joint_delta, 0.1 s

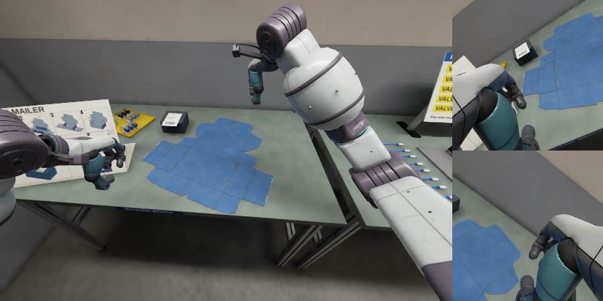R joints 84 26 -38 106 35 -107 43, 779 -102 284, 0 0 -100, 100 0 0, 19, tips 24 31 133, 25 86 135, 8 54 93. L joints 33 57 3 144 51 -98 42, 510 320 189, 0 0 -100, -100 0 0, 19, tips 24 -30 133, 25 -86 135, 8 -54 93. Torso joints 468. Base. Camera 204 0 582, 72 0 -70, 0 -100 0

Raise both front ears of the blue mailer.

R500500500500500501500501t500500500i500500500m499500500 L502500498500499499500501t500500499i500500500m500499500 B486466516
